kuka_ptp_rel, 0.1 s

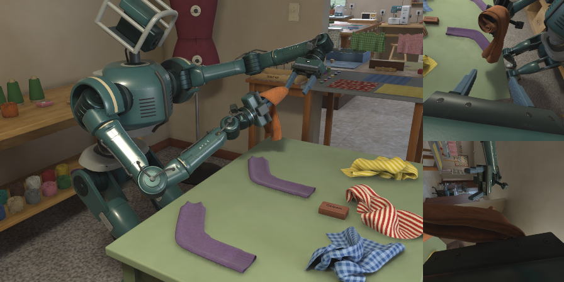R joints 48 5 -55 96 -17 -4 139, 497 177 1028, 41 81 42, -37 -27 89, 4. L joints 101 50 -80 52 -47 114 -86, 503 324 1014, -20 -68 -70, -96 27 1, 70. Torso joints 245. Base. Camera 1035 -1054 1362, -51 78 -35, 84 54 -2

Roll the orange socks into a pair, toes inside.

R: PTP_REL {A1 -0.46, A2 -0.39, A3 0.08, A4 0.96, A5 1.56, A6 -3.03, A7 0.95}
R: GRIP(0.0)
L: PTP_REL {A1 0.00, A2 -0.03, A3 -0.01, A4 -0.05, A5 -0.01, A6 0.01, A7 -0.01}
